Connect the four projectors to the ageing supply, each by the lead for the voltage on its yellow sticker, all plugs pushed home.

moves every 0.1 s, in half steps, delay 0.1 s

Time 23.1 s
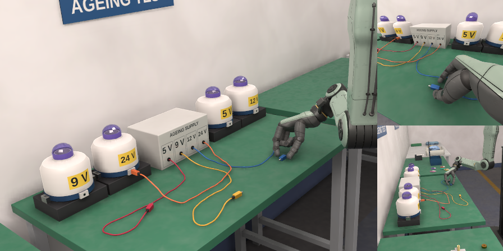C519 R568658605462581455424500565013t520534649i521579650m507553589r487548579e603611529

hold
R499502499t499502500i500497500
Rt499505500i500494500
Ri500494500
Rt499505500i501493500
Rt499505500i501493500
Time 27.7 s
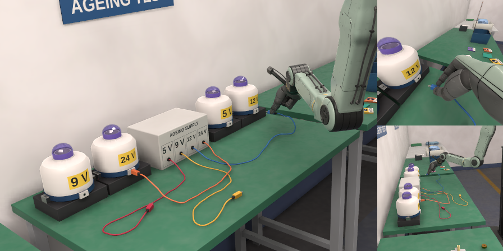C519 R573645683454583532558501581000t521542649i522567651m508554576r487551567e598607552

R469510532500518497500
R475506523501510499500
R484502515t500510497i502488496
R490500510500502500500t500506498i501492497
R494502506t500505499i501493498m500500501r500500501
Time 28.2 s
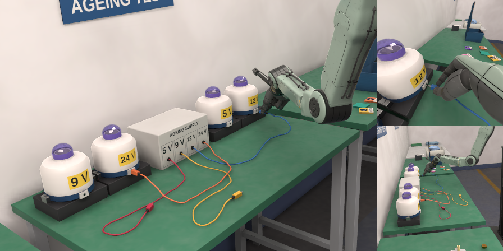C519 R567646691459583538568500573000t521542649i522567651m508554576r487551567e592604560

hold
Rm500499502r500499502
R500498500
hold
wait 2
R499498501497500497500
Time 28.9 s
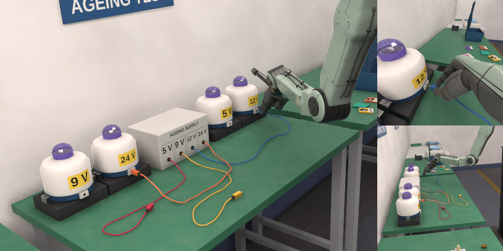C519 R566647691459583538568500573000t521541649i522568651m508553578r487550569e592603561

R500494503494500494500
R497496506496502496500
R493500507
R490500507499500499500
R488498508
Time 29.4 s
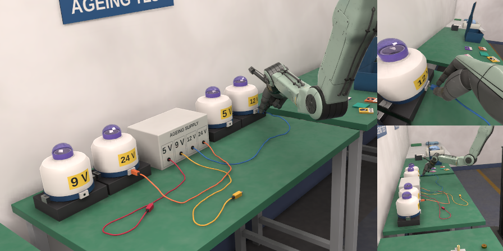C519 R566646692462585536569500572000t521541649i522568651m508553578r487550569e591602564

hold
Rt501507498i501491497
Rt502508498i502490497m500501499r500501499
Rt502509497i502489496
R494502503t502513496i502485495
R490502504500508500500t503521492i504477490
